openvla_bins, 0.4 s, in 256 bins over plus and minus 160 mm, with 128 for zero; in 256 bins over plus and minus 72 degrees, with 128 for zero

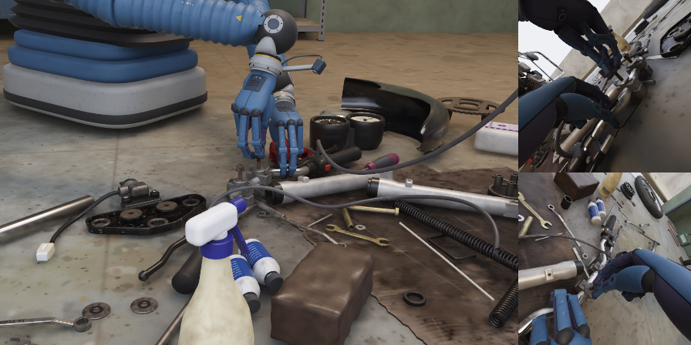R 1 -44 1058, 1 88 48, -47 43 -77, 6, tips 12 31 144, 24 50 141, 6 55 142, -9 36 58. L 54 -3 1128, 6 100 -7, -19 8 98, 19, tips 14 -26 145, 23 -61 143, 6 -59 142, -9 -36 58. Camera 442, 3 -93 -37

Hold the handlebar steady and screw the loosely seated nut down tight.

128 128 128 123 211 163 0 128 130 128 128 126 127 128 126 128 128 128 128 128 128 128 128 128 128 7 128 128 128 128 128 128 128 128 128 128 128 128
